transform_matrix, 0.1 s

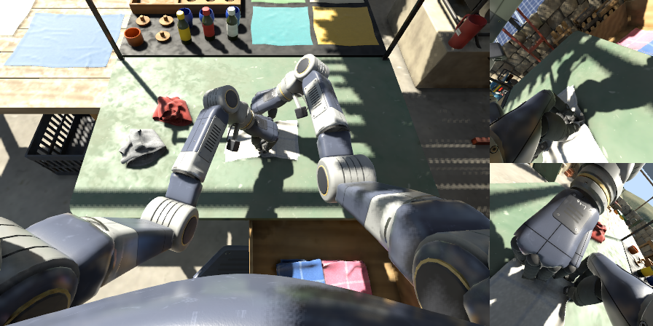R 563 -57 816, 0 1 -100, 0 100 1, 0, tips 16 38 125, 22 52 126, 2 46 125, -12 47 122, -28 49 109. L 466 -58 816, 0 0 -100, 0 100 0, 0, tips 13 -39 125, 21 -51 126, 2 -49 126, -13 -47 122, -28 -48 109. Base. Head 0 64. Camera 94 0 1480, 44 0 -90, 0 -100 0
right matrix: -1.000 0.004 0.004 0.563 0.004 1.000 0.005 -0.057 -0.004 0.005 -1.000 0.816; gripper: 0.000; thumb: 0.016 0.038 0.125; index: 0.022 0.052 0.126; middle: 0.002 0.046 0.125; ring: -0.012 0.047 0.122; little: -0.028 0.049 0.109
left matrix: -1.000 -0.005 0.000 0.466 -0.005 1.000 -0.002 -0.058 0.000 -0.002 -1.000 0.816; gripper: 0.000; thumb: 0.013 -0.039 0.125; index: 0.021 -0.051 0.126; middle: 0.002 -0.049 0.126; ring: -0.013 -0.047 0.122; little: -0.028 -0.048 0.109
base: 0.000 0.000 0.000
head: 0.000 1.118

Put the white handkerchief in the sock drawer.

right matrix: -1.000 0.003 0.002 0.562 0.003 1.000 0.004 -0.058 -0.002 0.004 -1.000 0.814; thumb: 0.019 0.074 0.105; index: 0.019 0.032 0.116; middle: 0.006 0.037 0.119
left matrix: -1.000 -0.004 -0.003 0.465 -0.004 1.000 0.000 -0.057 0.003 0.000 -1.000 0.813; thumb: 0.019 -0.077 0.105; index: 0.019 -0.029 0.115; middle: 0.004 -0.039 0.121
head: 0.000 1.117
